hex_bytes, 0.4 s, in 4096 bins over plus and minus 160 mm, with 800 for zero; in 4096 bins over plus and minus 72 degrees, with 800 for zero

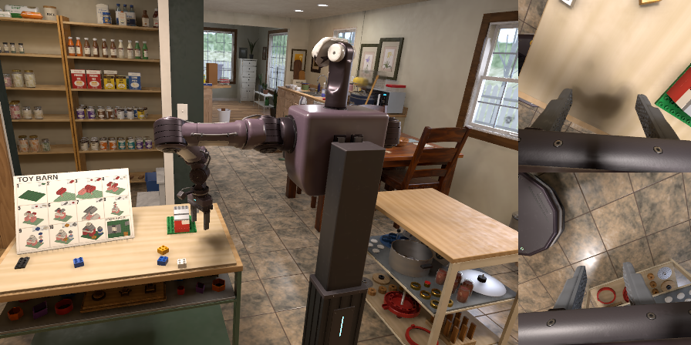R 321 665 1628, 0 100 0, 1 0 100, 44. L -202 663 1240, 0 100 0, -68 0 73, 76. Base. Camera 789, 2 33 94, 100 -5 0

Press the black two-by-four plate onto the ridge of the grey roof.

8038018018008008009AC8018048028008008004E04A4AE371D
